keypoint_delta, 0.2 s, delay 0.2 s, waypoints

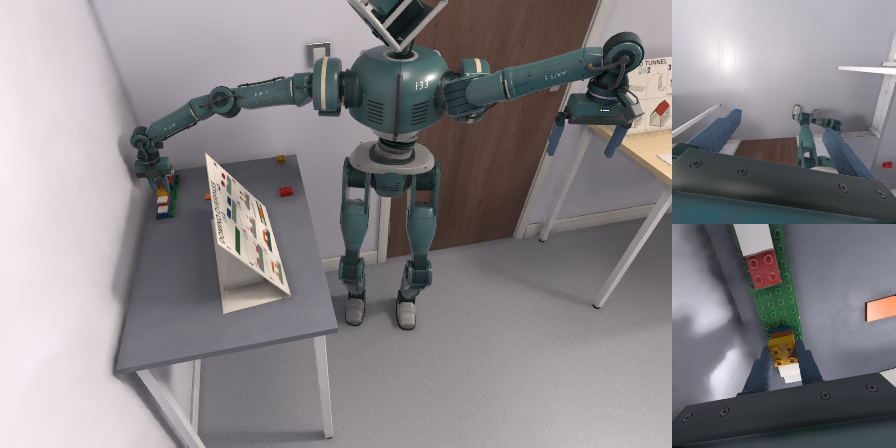R -646 879 1173, 0 100 0, 98 0 19, 30. L 522 499 776, 0 100 0, -99 0 11, 110. Base. Camera 947, -2 67 74, 100 3 0

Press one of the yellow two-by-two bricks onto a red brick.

R500503499531499505471499494
